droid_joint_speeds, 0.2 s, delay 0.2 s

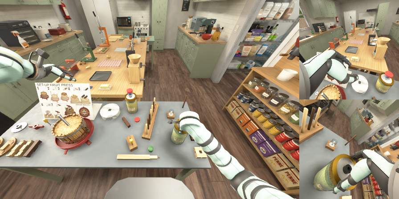R joints 19 25 -28 122 48 -136 112, 416 -196 175, 1 0 -100, 88 -47 1, 81, tips 13 -12 102, 19 91 104, 3 88 105. L joints 35 94 -16 118 89 -70 117, 489 356 459, 41 -49 -77, -77 -64 0, 21, tips 13 -16 104, 13 -62 106, 5 -37 62. Torso joints 362. Base. Head 0 42. Camera 89 3 699, 73 0 -69, 0 -100 0

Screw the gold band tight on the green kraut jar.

[0.01, -0.02, 0.01, 0.00, 0.01, -0.03, 0.00, 0.00, 0.005, -0.029, -0.005, 0.003, 0.025, -0.008, 0.001, 0.020, -0.002, -0.01, 0.01, 0.01, 0.00, 0.00, 0.01, -0.01, 0.74, 0.000, 0.000, 0.000, 0.000, 0.000, 0.000, 0.000, 0.000, 0.000, 0.000, 0.000, 0.000, 0.00, 0.00, 0.00]
